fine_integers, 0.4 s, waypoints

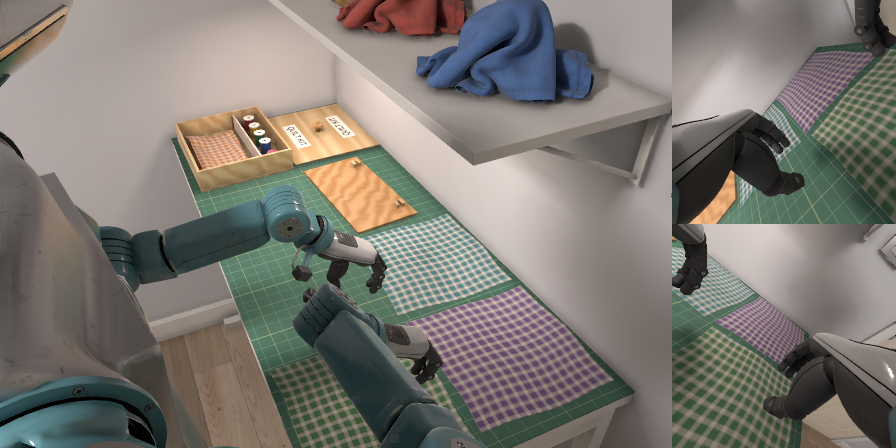R 450 6 894, 5 6 -100, 95 -32 3, 43, tips 15 18 124, 21 76 126, 4 76 125. L 514 198 894, 5 6 -100, -95 32 -3, 44, tips 15 -18 124, 21 -77 125, 4 -76 126. Base. Camera 78 -400 1587, 45 67 -59, 81 -58 -4
45037,610,89354,-25371,-18207,-1186,4329,1516,1802,12414,2116,7634,12576,359,7628,12533,51405,19759,89425,-17924,24869,286,4386,1463,-1772,12428,2090,-7679,12548,427,-7637,12556,0,0,0

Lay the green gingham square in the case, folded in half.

41623,-3001,87443,-24903,-18964,-344,4530,1527,1676,12413,2113,7712,12571,363,7707,12529,46998,16674,87489,-18875,24775,77,4586,1474,-1650,12412,2086,-7772,12543,431,-7717,12551,10,21,1
